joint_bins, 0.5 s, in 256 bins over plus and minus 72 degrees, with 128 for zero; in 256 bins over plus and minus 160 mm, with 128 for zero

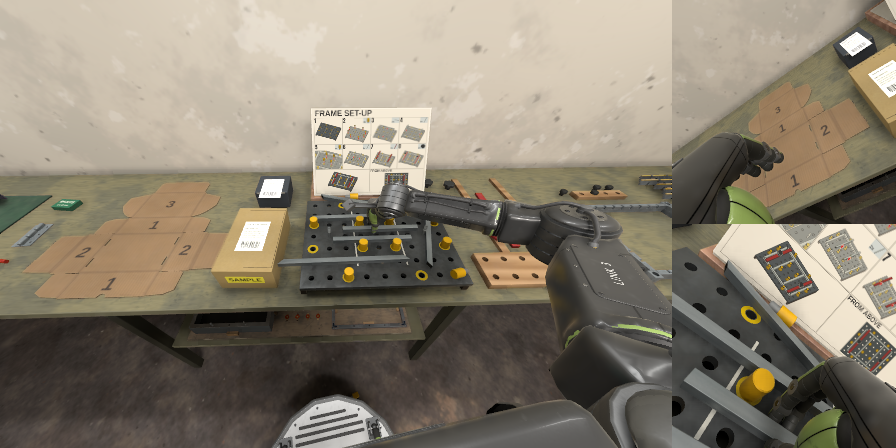R joints 76 45 -90 96 42 -66 71, 576 -219 877, 2 -3 -100, 99 -16 2, 9, tips 15 33 124, 24 57 126, 6 58 125, -10 43 56, -22 41 51. L joints 74 108 -34 120 104 -86 20, 303 431 1178, 0 0 -100, -100 0 0, 96, tips 15 12 123, 21 -106 124, 4 -106 125, -13 -107 122, -28 -104 102. Torso joints 418. Base. Head -10 45. Camera 101 -13 1390, 70 -12 -71, -18 -98 0

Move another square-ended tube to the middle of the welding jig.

128 128 128 128 128 128 128 93 126 107 131 129 146 130 129 144 131 128 126 131 128 126 131 128 128 128 128 128 128 128 255 128 128 128 128 128 128 128 128 128 128 128 128 128 128 128 128 128 128 128 128 128
